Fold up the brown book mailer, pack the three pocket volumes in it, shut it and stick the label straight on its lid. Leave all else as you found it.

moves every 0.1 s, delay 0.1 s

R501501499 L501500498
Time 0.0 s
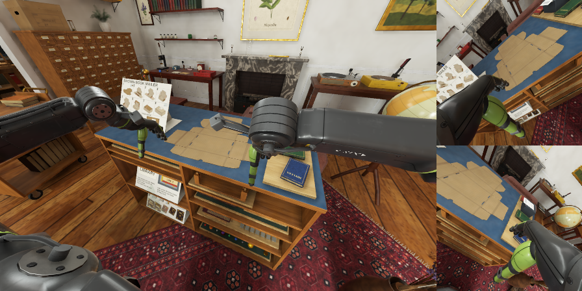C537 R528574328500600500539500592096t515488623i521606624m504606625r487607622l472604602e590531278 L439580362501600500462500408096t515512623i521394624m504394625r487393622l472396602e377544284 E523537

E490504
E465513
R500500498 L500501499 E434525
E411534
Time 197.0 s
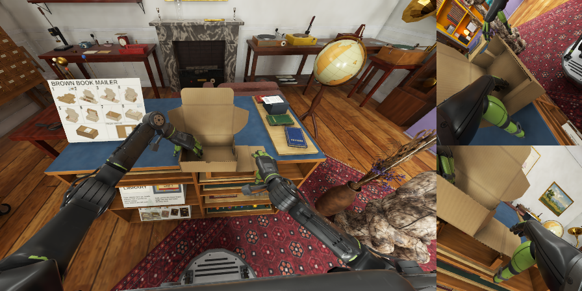C547 R543632341497585552497448585096t515488623i521606624m504607625r487607621l472604602e602615244 L464632362494599509400494500096t515512623i521394624m504395626r487393621l472396602e414595294 E496547

R519515475518500500500 Lm498489498
R518515476518500501500 Lm498488498
R517515479516500501500
R516515481514500500500e482497456
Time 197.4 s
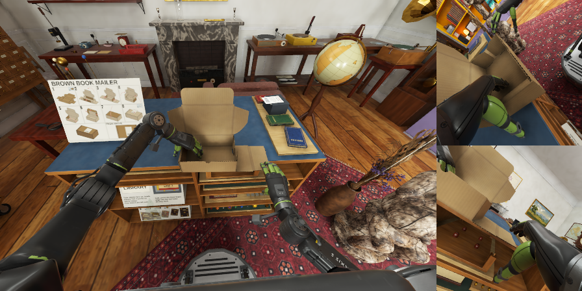C547 R549636331496569572497428569096t515488623i521606624m504607625r487607621l472604602e598614219 L464633362493599509400493500096t515512623i521395624m503391624r487393621l472396602e414596295 E496547

R513514485511500500500e493494474
R507509493 Lm500493500
R502504499
R500502501500500500500 Lm500494500
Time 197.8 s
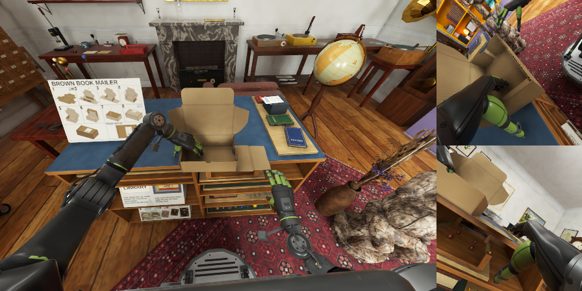C547 R552639326495561579496421561096t515488623i521606624m504607625r487607621l472604602e596612212 L464633362493599509400493500096t515512623i521394624m503391625r487393621l472396602e414596294 E496547

Lm500494500
Lm500494500
Lm501495501
R501502502
R501503503 Lm501496501
hold
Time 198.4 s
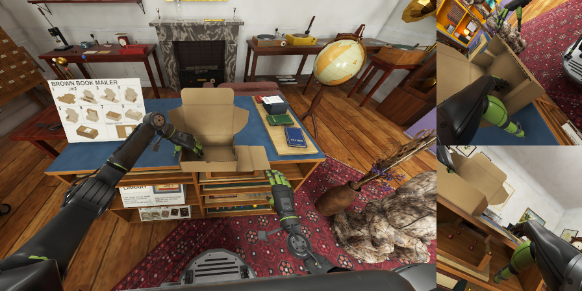C547 R552639327495561579496421561096t515488623i521606624m504607625r487607621l472604602e596612213 L464632362493599509400493500096t515512623i521394624m504392625r487393621l472396602e414596294 E496547

Lm501496500
hold
Lm501497500
hold
Lm501498501
hold
hold
Lm501498501
hold
Lm501499502
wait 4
Lm501499501
hold
R501514504504500500500e504502509
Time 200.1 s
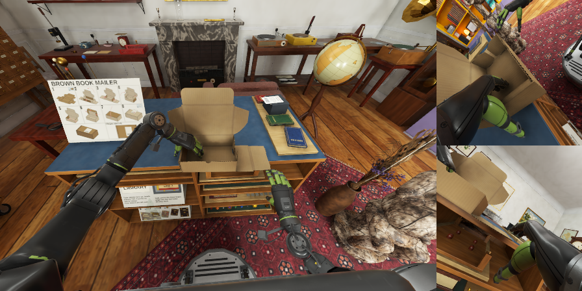C547 R552639327495561579496421561096t515488623i521606624m504607625r487607621l472604602e596612213 L464632362494599509400494500096t515512623i521394624m504393625r487393621l472396602e414596294 E496547

R501531509510500501500e506506525
R500538511512500501500e502511531 Lm501500501
R499536510510499501500e495513527
R498527512506499500500
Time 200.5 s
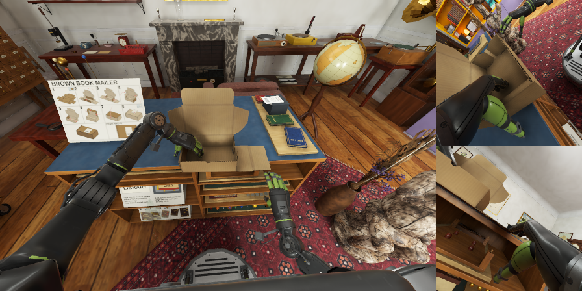C547 R552650330494550586497413550096t515488623i521606624m504607625r487607621l472604602e596616224 L464632362494599509400494500096t515512623i521394624m504393625r487393621l472396602e414596294 E496547

R499513517502500500500
R499504522
R499502523
R500495517
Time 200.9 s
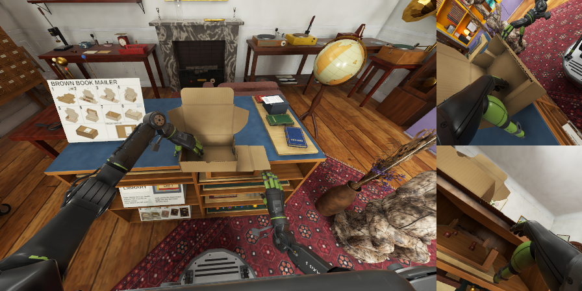C547 R552655338494547588497412547096t515488623i521606624m504607625r487607621l472604602e594620231 L464632362494599509400494500096t515512623i521394624m504393625r487393621l472396602e414596294 E496547

R500483508500500500500
R503474505499499500500
R506471508497498500500
R503469509495498499500
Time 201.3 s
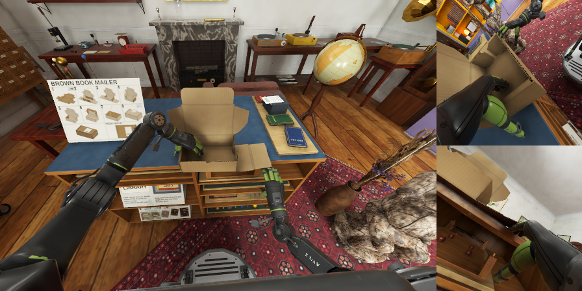C547 R553646342493548587496412548096t515488623i521606624m504606626r487607621l472604602e597618230 L464632362494599509400494500096t515512623i521394624m504393625r487393621l472396602e414596294 E496547

R497468507494498499500e496500487
R492468504494497499500e490503487 Lm501500502
R489468503494497500500m500500499e496501496
R484469502494497500500e513494512
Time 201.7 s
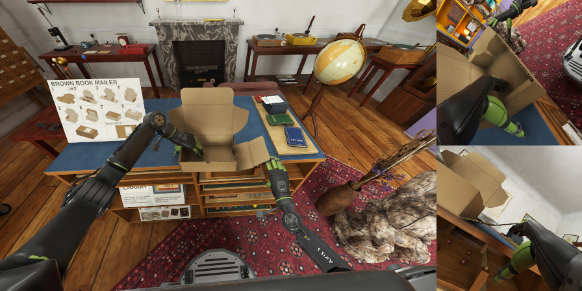C547 R551633344491556583494417555096t515488623i521605624m504607625r487607621l472604602e595618226 L464632362493599509400493500096t515512623i521394624m504393625r487393621l472396602e414596294 E496547

R480472502493496499500i501501500e526487528
R477476501491496498500
R476477500491496498500m500500501
R474481499490496498500
